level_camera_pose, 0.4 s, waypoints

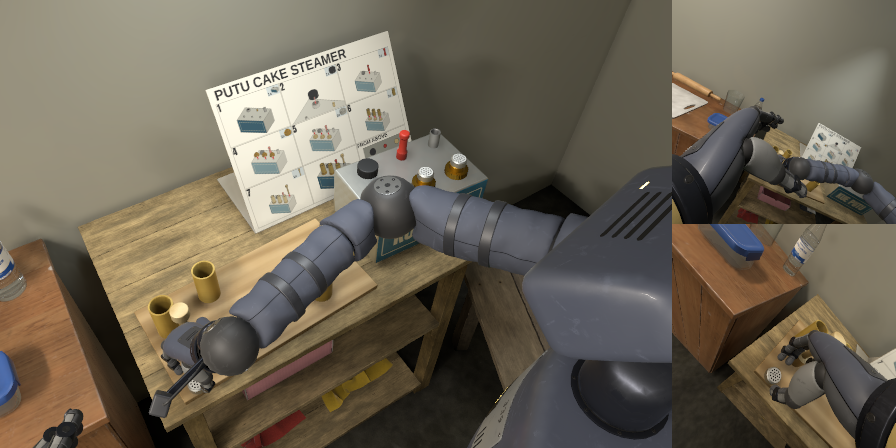R -213 809 394, 0 100 0, -77 0 64, 41, tips 14 19 124, 24 74 126, 6 75 125, -10 40 66, -22 39 60. L -161 459 147, 37 32 87, 89 15 -43, 96, tips 15 12 123, 21 -106 124, 4 -106 125, -13 -107 122, -28 -104 102. Camera 859, 1 75 66, 100 -2 0
R447702348500600500423500564041t500500500i500500500m500500500r500500500l500500500 L460615287537532587589515457096t500500500i500500500m500500500r500500500l500500500

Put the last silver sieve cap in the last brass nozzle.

R447707348500600500423500564033t501504500i500494500m500496500
